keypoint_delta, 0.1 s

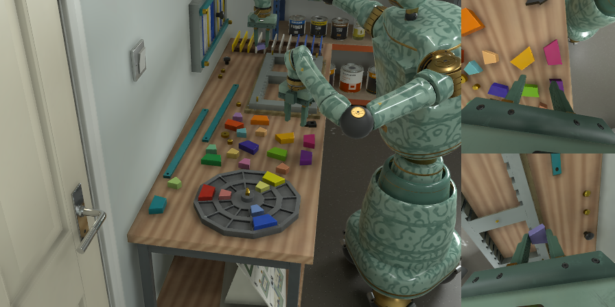R 121 821 2169, 0 100 2, -97 -1 22, 32. L 206 868 1603, 1 100 1, 79 0 -61, 49. Base. Camera 973, 0 53 85, 100 1 0

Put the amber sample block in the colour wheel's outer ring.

R500500500487500503513500497 L492525519481501487511499516
